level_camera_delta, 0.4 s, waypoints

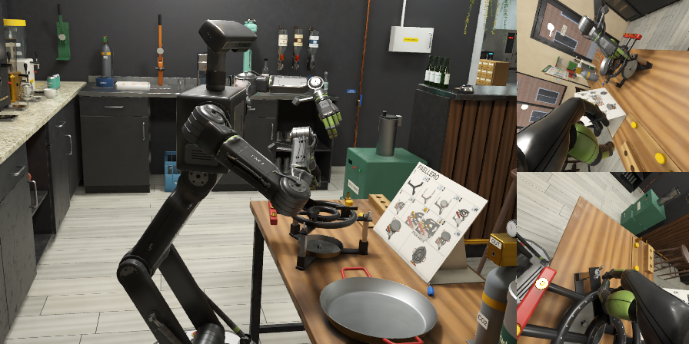R 181 566 1628, 9 94 -32, 23 29 93, 0, tips 33 78 94, 29 111 121, 5 40 64, -10 38 58, -22 38 54. L 316 423 2019, 41 90 -10, 2 10 99, 26, tips 16 -26 125, 24 -67 125, 6 -67 125, -10 -40 66, -21 -39 60. Base. Camera 734, 1 28 96, 100 -5 0

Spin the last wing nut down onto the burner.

R480500485499500499500t500500500i500499500m500500501r500500500l500499501 L500500500500500500501t500501500i500500500m500500501r500499499l500500500 B500500500
